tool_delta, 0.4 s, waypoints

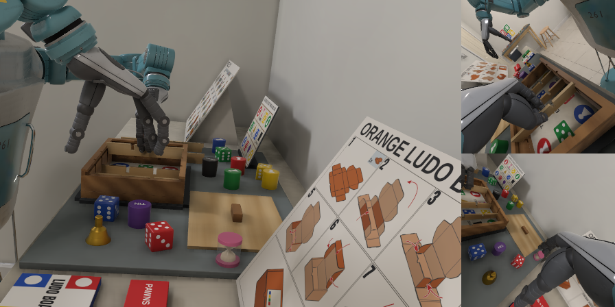R -147 162 584, 0 100 0, 91 0 41, 96, tips 15 -12 123, 21 106 124, 4 106 125. L -175 264 964, 3 100 1, -6 -1 100, 1, tips 16 -38 124, 21 -54 125, 5 -54 125. Base. Camera 347, 3 26 96, 99 -10 0

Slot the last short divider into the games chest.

R500500500 L501499505501500500499t501486495i499509496m500505497 B500500500
